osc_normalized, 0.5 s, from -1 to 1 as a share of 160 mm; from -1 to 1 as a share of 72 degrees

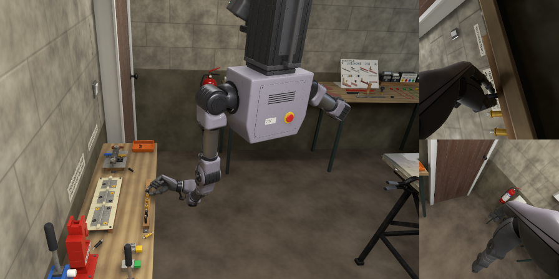R 454 -396 1216, 0 0 -100, 100 0 0, 96, tips 15 -12 123, 26 105 124, 5 106 125, -16 106 122, -40 102 103. L 324 386 890, -25 96 -10, -89 -27 -37, 3, tips 15 -33 125, 21 -58 126, 5 -45 63, -12 -43 55, -28 -40 51. Base. Camera -965 788 1892, 77 -43 -46, -46 -88 5

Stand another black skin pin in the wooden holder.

[0.000, 0.000, 0.000, 0.000, 0.000, 0.000, -1.00, 0.000, 0.000, 0.000, 0.000, 0.000, 0.000, 0.000, 0.000, 0.000, 0.000, 0.000, 0.000, 0.000, 0.000, 0.000, 0.181, -0.089, 0.193, -0.092, 0.043, -0.073, 0.75, 0.000, 0.038, -0.006, 0.007, -0.043, -0.006, 0.000, 0.008, 0.067, 0.001, 0.016, 0.057, 0.000, 0.012, 0.051, 0.000, 0.000, 0.000]
